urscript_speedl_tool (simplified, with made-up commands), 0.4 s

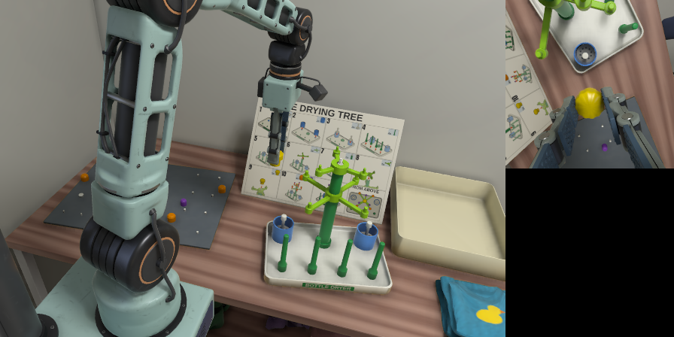R 80 472 760, 0 100 0, -34 0 -94, 32. Base. Camera 747, 3 57 82, 100 -5 0

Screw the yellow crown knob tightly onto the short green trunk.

speedl(in_tool([0.132, -0.003, -0.098, 0.00, 0.00, -0.70]), a=5)
rq_move(255)
set_base([0.000, 0.000, 0.000])
